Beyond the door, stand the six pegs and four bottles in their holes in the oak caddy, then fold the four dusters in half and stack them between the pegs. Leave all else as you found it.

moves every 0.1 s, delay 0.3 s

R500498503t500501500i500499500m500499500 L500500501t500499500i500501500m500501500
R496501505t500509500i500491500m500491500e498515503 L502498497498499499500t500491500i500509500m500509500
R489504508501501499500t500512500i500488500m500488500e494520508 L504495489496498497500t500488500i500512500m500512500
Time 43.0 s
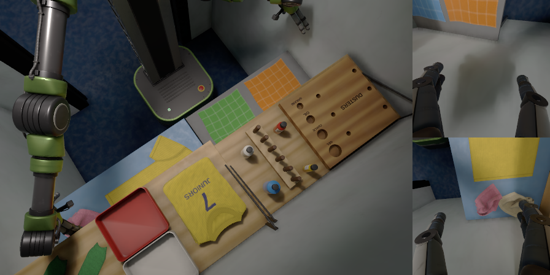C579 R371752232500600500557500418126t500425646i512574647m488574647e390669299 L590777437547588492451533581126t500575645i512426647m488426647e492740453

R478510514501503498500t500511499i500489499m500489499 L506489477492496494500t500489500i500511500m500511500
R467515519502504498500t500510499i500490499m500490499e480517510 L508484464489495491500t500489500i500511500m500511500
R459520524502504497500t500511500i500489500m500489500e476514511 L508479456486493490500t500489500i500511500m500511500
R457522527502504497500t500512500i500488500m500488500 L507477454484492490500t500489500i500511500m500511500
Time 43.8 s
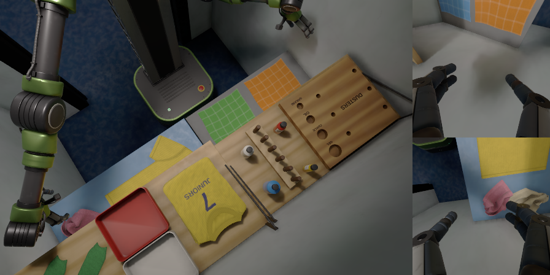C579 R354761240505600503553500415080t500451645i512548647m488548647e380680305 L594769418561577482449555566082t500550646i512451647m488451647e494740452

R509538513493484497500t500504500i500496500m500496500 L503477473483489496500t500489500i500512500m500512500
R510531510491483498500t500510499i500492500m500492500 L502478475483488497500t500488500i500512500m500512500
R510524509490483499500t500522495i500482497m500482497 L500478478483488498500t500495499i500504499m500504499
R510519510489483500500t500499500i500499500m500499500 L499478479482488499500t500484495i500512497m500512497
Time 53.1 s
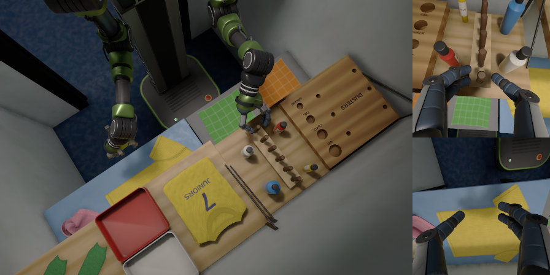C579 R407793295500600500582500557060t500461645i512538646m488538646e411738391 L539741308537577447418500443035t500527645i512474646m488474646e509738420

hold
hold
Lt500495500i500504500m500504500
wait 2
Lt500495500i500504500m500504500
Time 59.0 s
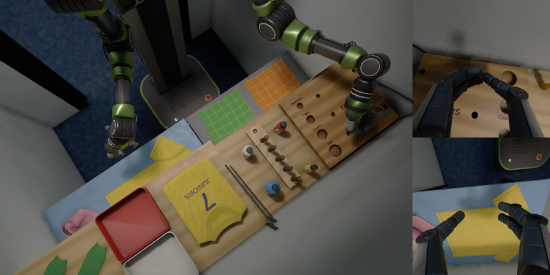C579 R407793295500600500582500557060t500461645i512538646m488538646e411738391 L627734304544578455423506436004t500510644i512489645m488487646e553714394

hold
hold
L499498500
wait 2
L499499500501498501500
L499499500502495503500
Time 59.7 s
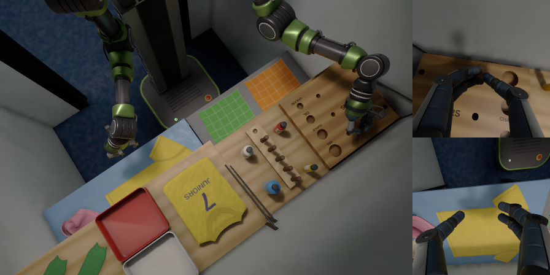C579 R407793295500600500582500557060t500461645i512538646m488538646e411738391 L627734304544578455423506436004t500510644i512489645m488487646e553714394

L499499499504490506500
L499499499506487508500
L499499499507485509500
L499500499507484510500
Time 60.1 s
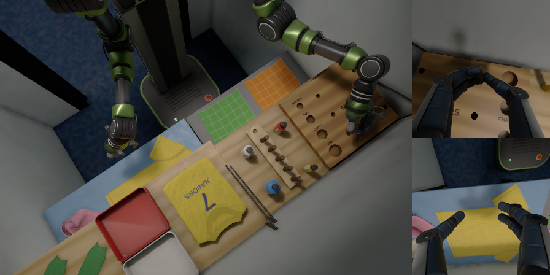C579 R407793295500600500582500557060t500461645i512538646m488538646e411738391 L627734304544580459426506433004t500510644i512489645m488487646e553714393

L499499499507484510500i500507498m500513494
L499500499507484510500
L500499499507484509500
L500500499507484509500
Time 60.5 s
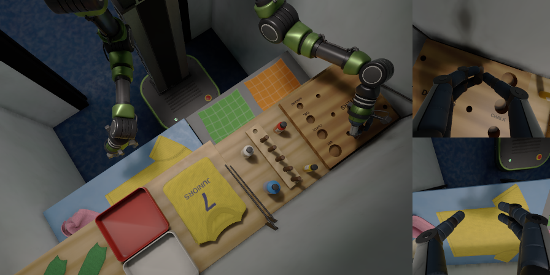C579 R407793295500600500582500557060t500461645i512538646m488538646e411738391 L627735303540587473439504421004t500510644i512489645m488487646e554710389

L500499499507484509500
L499499499507484510500
L499499499507484510500
L500499500507485509500
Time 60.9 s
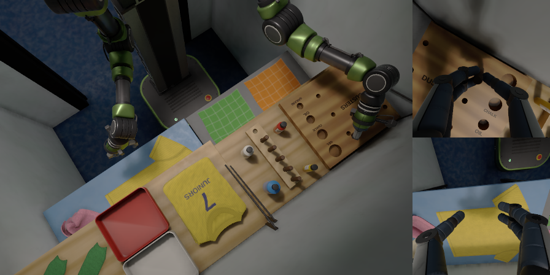C579 R407793295500600500582500557060t500461645i512538646m488538646e411738391 L627735303534593487454505411004t500510644i512489645m488487646e556705384

L500499500506487508500
L500499500505490506500
L499499500503494504500
hold
